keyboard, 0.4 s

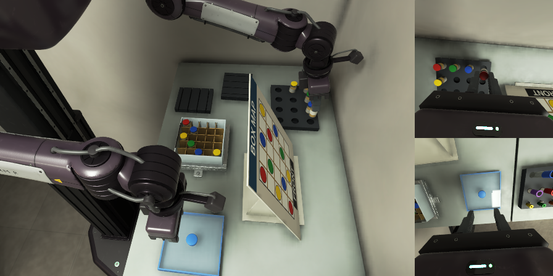R -94 566 203, -1 100 0, -11 0 -99, 46. L 275 612 560, 20 98 -2, -12 0 -99, 19. Base. Camera 708, -4 80 59, 100 5 0

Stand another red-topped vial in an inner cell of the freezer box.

L> a76 r19 w12 x5
